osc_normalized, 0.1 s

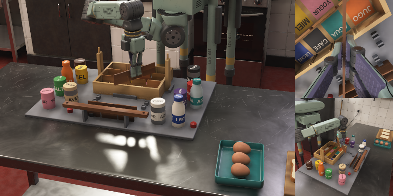R 600 45 1001, 1 1 -100, 38 93 1, 3. Base. Camera 1924 971 1738, -74 -49 -47, -54 84 -3

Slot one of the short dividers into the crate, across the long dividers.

[-0.055, 0.001, 0.006, -0.001, -0.006, 0.109, 1.00, 0.000, 0.000, 0.000]
